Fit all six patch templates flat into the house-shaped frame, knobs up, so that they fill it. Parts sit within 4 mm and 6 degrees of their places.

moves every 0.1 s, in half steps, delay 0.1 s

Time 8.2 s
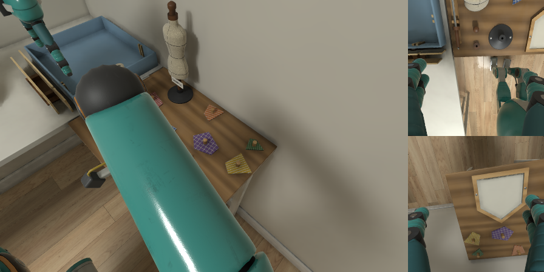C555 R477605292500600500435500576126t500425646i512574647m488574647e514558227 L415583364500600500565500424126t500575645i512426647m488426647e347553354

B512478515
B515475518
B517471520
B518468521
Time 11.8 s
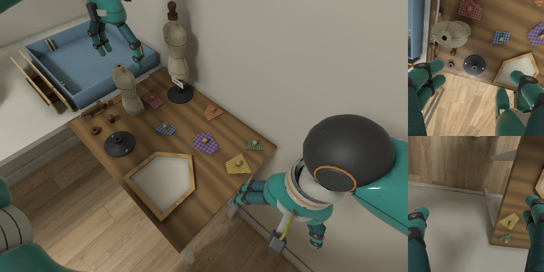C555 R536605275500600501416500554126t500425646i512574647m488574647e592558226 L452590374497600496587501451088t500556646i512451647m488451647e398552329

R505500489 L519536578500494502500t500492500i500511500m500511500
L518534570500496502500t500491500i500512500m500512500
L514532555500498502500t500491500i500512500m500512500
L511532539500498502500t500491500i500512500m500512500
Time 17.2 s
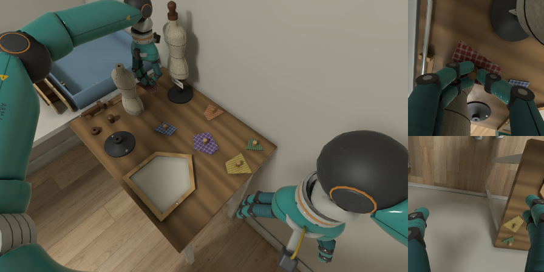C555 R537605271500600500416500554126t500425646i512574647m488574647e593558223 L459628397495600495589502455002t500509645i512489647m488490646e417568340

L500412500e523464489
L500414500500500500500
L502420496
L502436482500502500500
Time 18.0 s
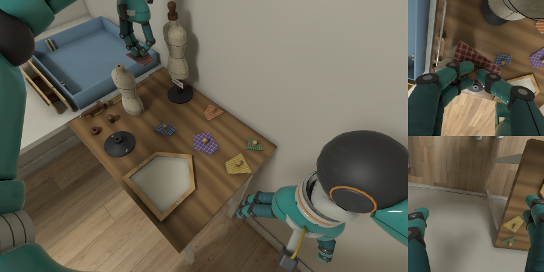C555 R537605271500600500416500554126t500425646i512574647m488574647e593558223 L459598391495600495588502452002t500509645i512489647m488490646e416555335

L508498396498518500500
L508500392498520500500e443488478
L508502392498520500500e451492479
L510512392498522498500e458498483
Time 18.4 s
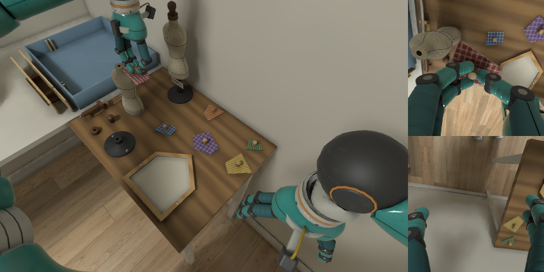C555 R537605271500600500416500554126t500425646i512574647m488574647e593558223 L460597367493600497579503439002t500509645i512489647m488490646e401552330

L508526396498528498500
L507542405498544500500
L508560412498560500500
L505576423498576500500
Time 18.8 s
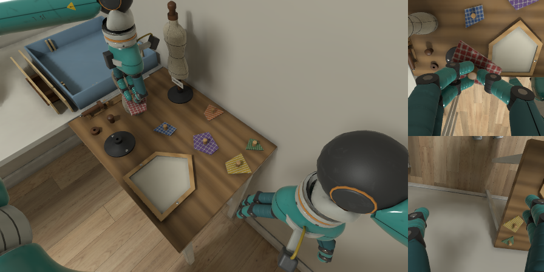C555 R537605271500600500416500554126t500425646i512574647m488574647e593558223 L461601347493600498567503426002t500509645i512489647m488490646e393553327

L504584429498590500500e490516503
L503588435498596500500e497516506
L503588441498596500500e501516510
L502588449498582500500
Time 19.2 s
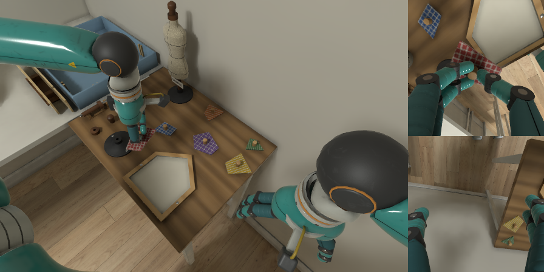C555 R537605271500600500416500554126t500425646i512574647m488574647e593558223 L462620329492600503503503400002t500509645i512489647m488490646e391556328

L501586460500566498500
L501576474500544498500
L500562486500524500500
L499542494500510500500
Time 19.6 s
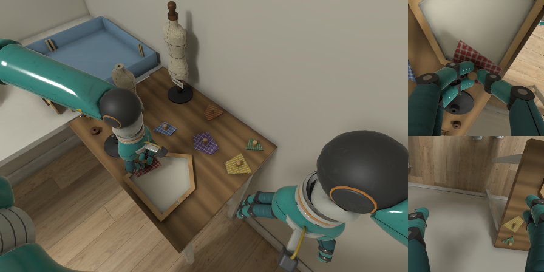C555 R537605271500600500416500554126t500425646i512574647m488574647e593558223 L462639320495600506454503411002t500509645i512489647m488490646e394561332

L500524498
L500510500
L500504500
hold
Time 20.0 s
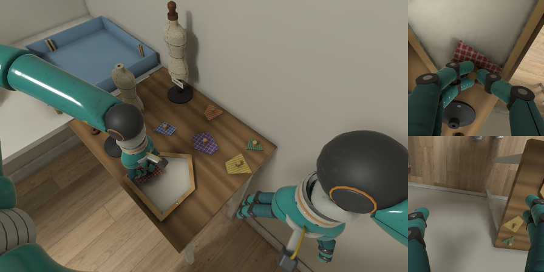C555 R537605271500600500416500554126t500425646i512574647m488574647e593558223 L462645319495600506449503414002t500509645i512489647m488490646e396563333

hold
L496502500
L494506499
L494510499
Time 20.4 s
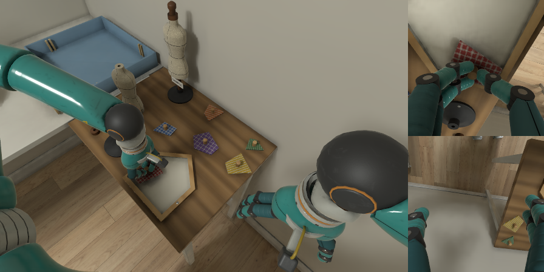C555 R537605271500600500416500554126t500425646i512574647m488574647e593558223 L462645319495600506450503414002t500509645i512489647m488490646e395564333

L494514499500498500500
L496514498
L498510500
L498506500
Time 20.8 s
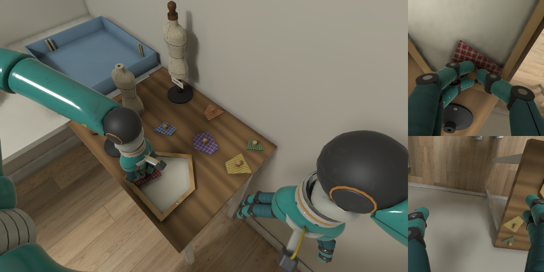C555 R537605271500600500416500554126t500425646i512574647m488574647e593558223 L461648319495600506451503413002t500509645i512489647m488490646e395565333

L496502500
L494502501
hold
L498500498
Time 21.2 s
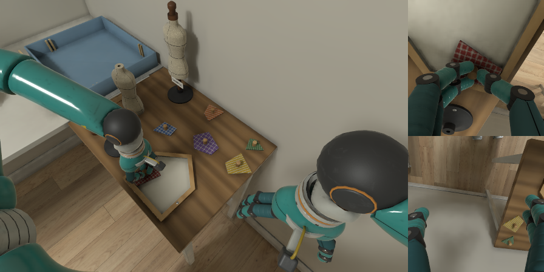C555 R537605271500600500416500554126t500425646i512574647m488574647e593558223 L460649319495600506450503413002t500509645i512489647m488490646e394565333

hold
hold
L500502500t500495498i500506498m500504499
Lt500498499i500502499m500501499
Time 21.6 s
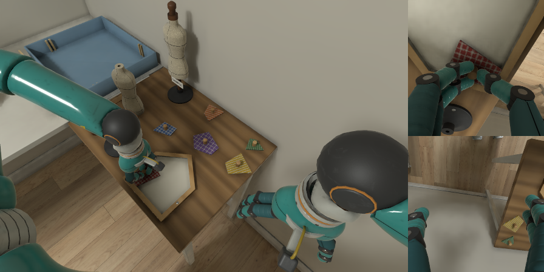C555 R537605271500600500416500554126t500425646i512574647m488574647e593558223 L460649319495600506450503413002t500509645i512489647m488490646e394565333

Lt500501500i500499500m500499500
Lt500502500i500498500m500498500
L500492500t500503500i500496500m500496500
L500482500t500504500i500495500m500495500e495488495
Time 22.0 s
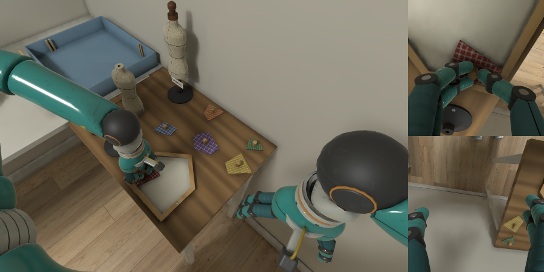C555 R537605271500600500416500554126t500425646i512574647m488574647e593558223 L460649319495600506450503413005t500511646i512488647m488489646e394566333

L502468500t500511500i500489500m500489500e493480491
L506462501i500493500m500492500
L523470503t500507500i500496500
L543482507498498498500
